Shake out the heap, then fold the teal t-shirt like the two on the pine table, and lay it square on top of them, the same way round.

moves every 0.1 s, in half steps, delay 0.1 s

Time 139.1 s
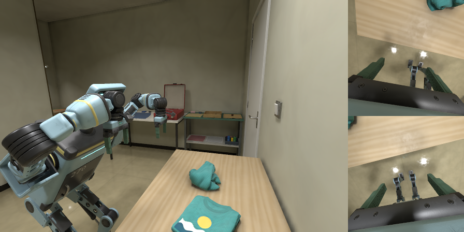C511 R436569423500600500469500405110e395540363 L478585514500600500469500405110e430532574

hold
R500496500e508508499 L500496500
R498484500e520514500 L500484500e494480499
R498470500e527510503 L498470500e492464497
R500458500500500498500e525500507 L498456500e489454495
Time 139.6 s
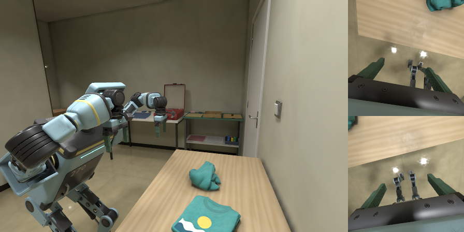C511 R436567423500600500469500405110e397541362 L478582514500600500469500405110e430530574

R500448500e518486512 L500448500500500498500e489452493
R500450500e507472511 L500450500e491454495
R498456500e499462506 L500456500e494456497
R500458500e494458505 L500458500e495456494
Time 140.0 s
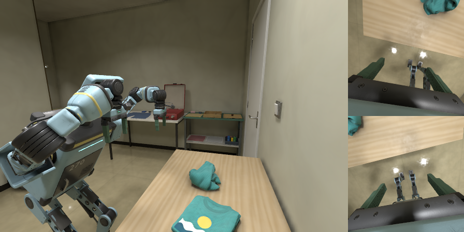C511 R436556423500600500469500405110e401538364 L477571514501600500469500405110e427520573

R500458500e494456505 L500458500e495456494
R500458500e494456505 L500458500e495456494
R500460500e494458505 L500460500e496458496
R500462500e494460505 L500460500e496460496
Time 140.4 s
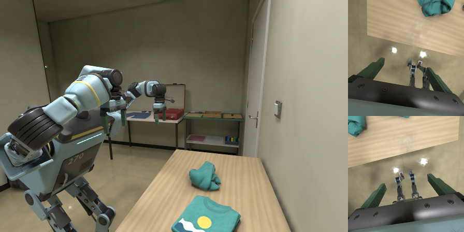C511 R436546423500600500469500405110e399529365 L477562514501600500469500405110e426510572

R500464500e494460505 L500462500e498460496
R502462500e494460505 L500464500e498460496
R502466500e496464502 L502468500e500460496
R502480500e498472498 L502482500500500502500e502466496
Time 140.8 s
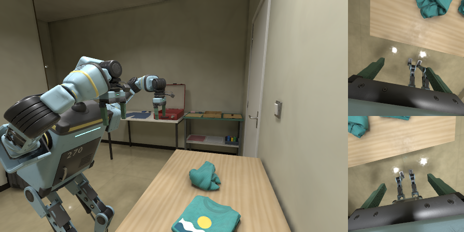C511 R436538423500600500469500405110e398520366 L477553514501600500469500405110e425502571

R502496500500500502500 Le504484498
hold
hold
L500496500
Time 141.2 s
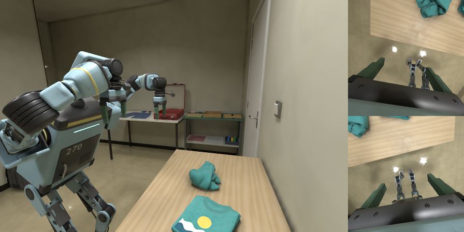C511 R436537423499600500469500405110e398517366 L478553514500600500469500405110e426498571

hold
hold
B502503500
B506507500
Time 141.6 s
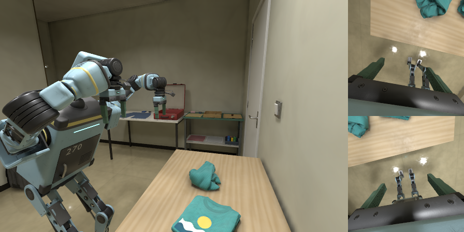C511 R436537423499600500469500405110e398517366 L478552514500600500469500405110e426498571

B511511500
B515516500
B519520500
B522524500
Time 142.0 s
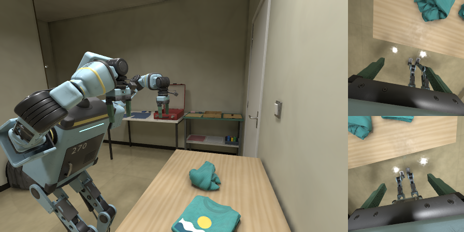C511 R443537427499600500469500405110e403517369 L484552517501600500469500405110e431498574

B525527500
B528530500
B530533500
B532535500
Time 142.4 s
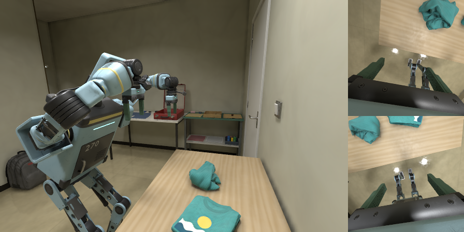C511 R457537435499600500469500405110e417517377 L499552526501600500469500405110e445498581

B534536500
B534537500
B535537500
B535537500
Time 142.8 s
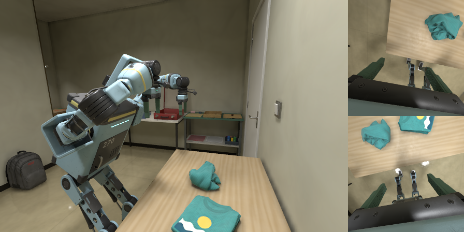C511 R477537446499600500469500405110e436517387 L518552536500600500469500405110e464498592

B534537500
B532535500
B531533500
B529531500
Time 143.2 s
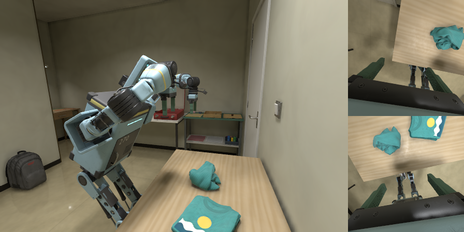C511 R496537456499600500469500405110e455517397 L537552547500600500469500405110e483498602

R500500498 B526528500
B523525500
B520522500
B517518500
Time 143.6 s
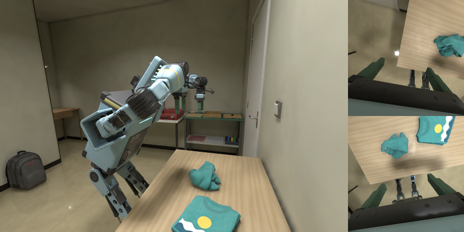C511 R510537464499600500469500405110e470517406 L552552555500600500469500405110e498498610

B513514500
B508509500
B504504500
hold
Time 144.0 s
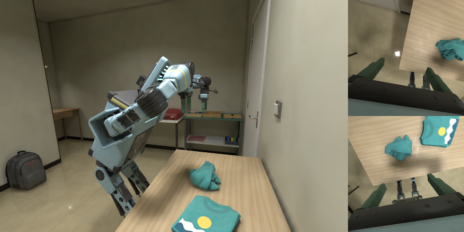C511 R517537468499600500469500405110e478517410 L558552558500600500469500405110e506498615

hold
hold
hold
hold
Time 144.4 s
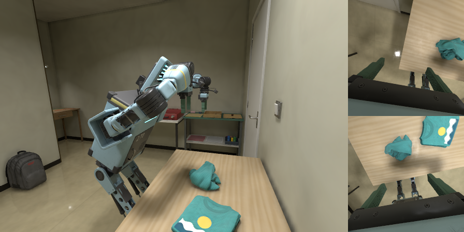C511 R516537467499600500469500405110e478517410 L558552558500600500469500405110e506498615

E494510
E481534
E466562
E457579
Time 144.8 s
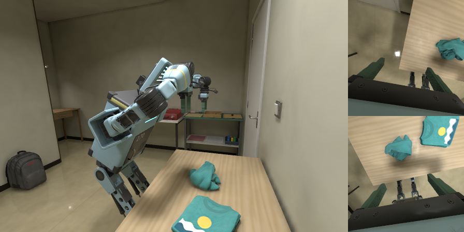C511 R516537467499600500469500405110e478517410 L558552558500600500469500405110e506498615

E460573
E474548
hold
hold
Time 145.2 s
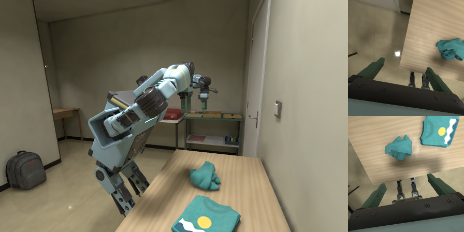C511 R516537467499600500469500405110e478517410 L558552558500600500469500405110e506498615

hold
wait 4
L500502500
L502504499498500501500
L501510497496502501500
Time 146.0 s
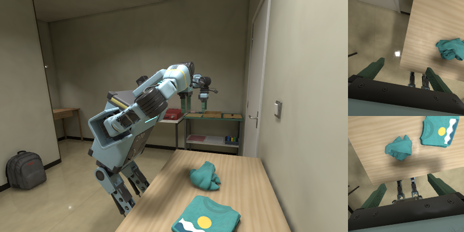C511 R516537467499600500469500405110e478517410 L558552558500600500469500405110e506498615

L501514497494502500500e500504506
L503518497492502501500e498504507
L503522495488502502500e499506509
L502526493486502502500e499508511
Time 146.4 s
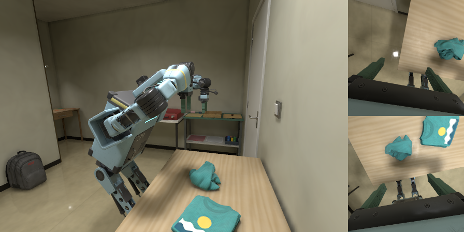C511 R516537467499600500469500405110e478517410 L558555557500600496468496405110e506499616

L504528492485502501500e500510513
L504532492484502501500e501512515
L503536491482502502500e499514517
L505540490479500501500e500516519
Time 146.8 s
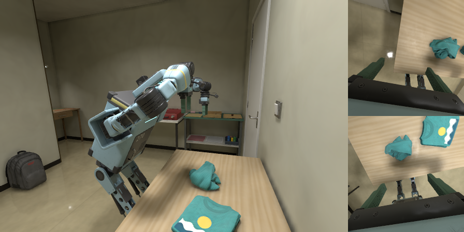C511 R516537467499600500469500405110e478517410 L559561556498599484467485407110e506501619

L506542492477500499500e499518523
L506542492474500498500e496520527
L506544494472498499500e495524529
L508544497472494497500e494528532
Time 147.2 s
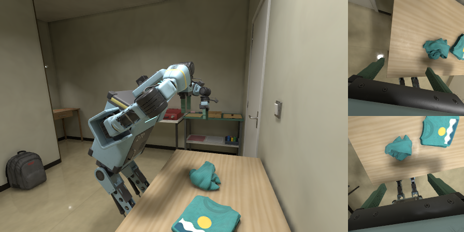C511 R516537467499600500469500405110e478517410 L560570554499595468466469411110e506505623

L509544501469492495500e491532537
L511546507468490492500e488536540
L514550510467488490500e485542545
L516550516467484488500e483550545
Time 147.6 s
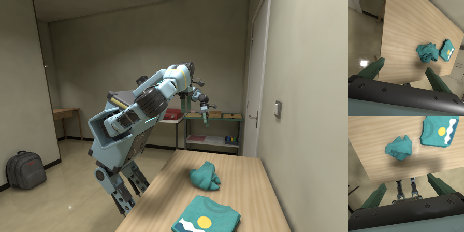C511 R516537467499600500469500405110e478517410 L562580554504585447469450419110e504511631

L516554522466480486500e478558549
L513556525466478486500e473570553
L509554528470480487500e473580551
L507550527477484487500e473586545
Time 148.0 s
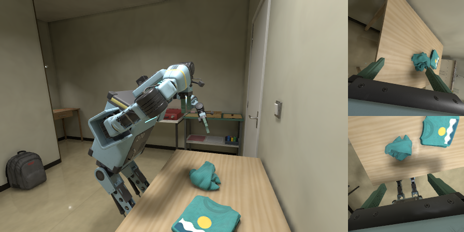C511 R516537467499600500469500405110e478517410 L565592558520567429474433430110e500524642

L504540520480492485500e471584539
L499532511480498485500e474588530
L498528501480504485500
L494528487480508485500
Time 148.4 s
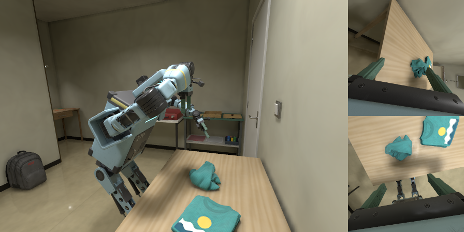C511 R516537467499600500469500405110e478517410 L566601562532551420471425440110e493543651

L491528473480512485500e487600504
L491526459480514485500e494606494
L486524444480518485500e503604482
L479522431483522487500e512594473
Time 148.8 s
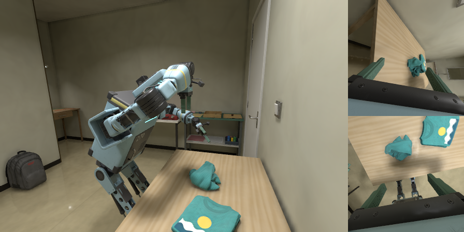C511 R516537467499600500469500405110e478517410 L564607556529535411458421455110e491565652

L475518424488526489500e524584463
L475514424493530492500e531566460
L473512425497532492500e539550458
L470512423502534493500e544540454
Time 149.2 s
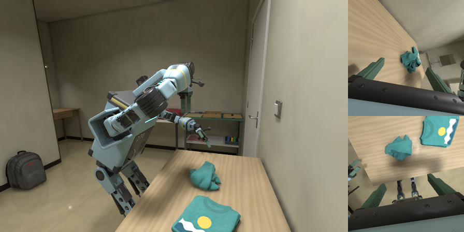C511 R516537467499600500469500405110e478517410 L559611540514524404444422472110e495584644

L467510425504534492500e547530451
L467510427507534489500e550522448
L467510427509536489500e555516444
L466508429513536487500e556510441
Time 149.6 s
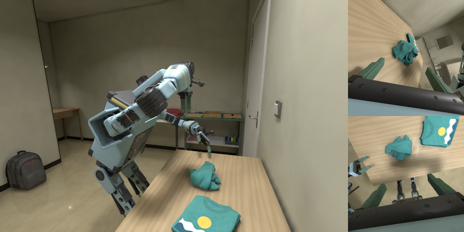C511 R516537467499600500469500405110e478517410 L552614524490526404433427487110e506591633

L467508433516536486500e558502439
L469508439518536484500e557492437
L471510444520536483500e555484438
L474510452521534480500e551478439
